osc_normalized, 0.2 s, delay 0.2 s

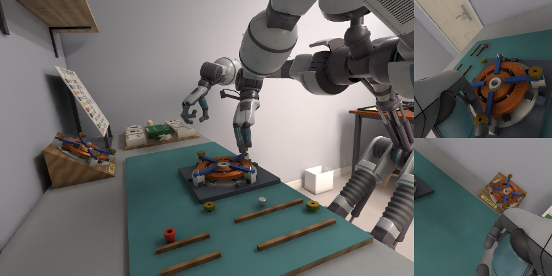R 641 -387 121, 0 1 -100, 99 16 0, 17, tips 24 32 133, 26 85 135, 9 55 92. L 582 -35 71, -1 1 -100, -54 -84 0, 9, tips 25 -37 133, 26 -77 135, 9 -54 88. Base. Camera 923 626 313, -30 -92 -25, -94 33 -9

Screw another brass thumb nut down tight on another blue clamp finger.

[0.000, 0.000, 0.000, 0.000, 0.000, 0.000, 0.71, 0.000, 0.000, 0.000, 0.000, 0.000, 0.000, 0.000, 0.000, 0.000, 0.003, -0.001, -0.003, -0.012, 0.002, -0.686, 1.00, 0.000, 0.000, 0.000, 0.000, 0.000, 0.000, 0.000, 0.000, -0.009, 0.000, 0.000, 0.000]
